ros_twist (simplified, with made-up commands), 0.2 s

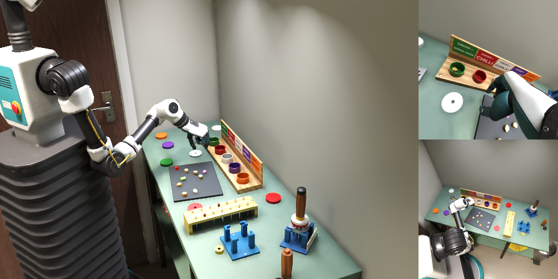R 458 -324 78, 11 5 -99, 61 -79 3, 20, tips 15 22 125, 15 71 126, 6 43 74, -10 41 65, -22 39 59. Base. Camera -712 -1261 873, 71 54 -46, 58 -81 -6

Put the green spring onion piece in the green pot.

twist: {linear: {x: -0.227, y: -0.050, z: -0.022}, angular: {x: -0.11, y: 0.15, z: 0.63}}
gripper: {position: 0.020}
thumb: {thumb_x: 0.000, thumb_y: 0.000, thumb_z: 0.000}
index: {index_x: 0.000, index_y: 0.000, index_z: 0.000}
middle: {middle_x: 0.000, middle_y: 0.000, middle_z: 0.000}
ring: {ring_x: 0.000, ring_y: 0.000, ring_z: 0.000}
little: {little_x: 0.000, little_y: 0.000, little_z: 0.000}
cmd_vel: {linear: {x: 0.000, y: 0.000}, angular: {z: 0.00}}
